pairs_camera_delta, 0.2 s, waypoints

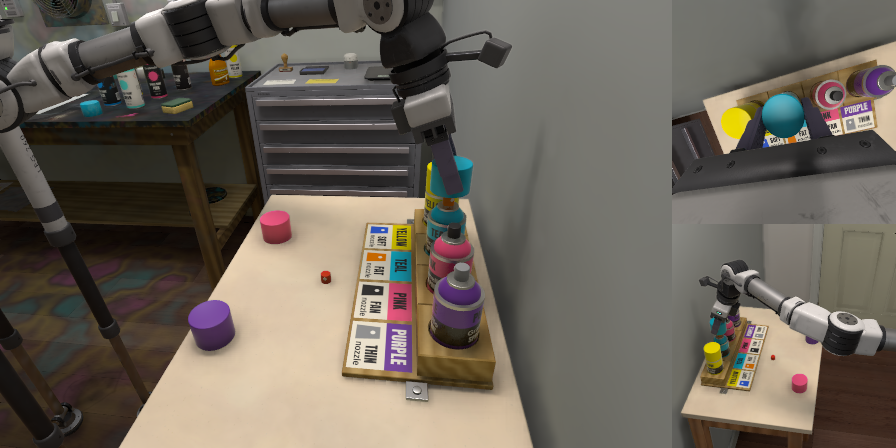R 153 -65 537, 39 82 42, -21 52 -83, 48. Camera 1248, -6 -85 -52

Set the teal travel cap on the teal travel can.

position x=+0 y=+2 z=+2 grip=-4
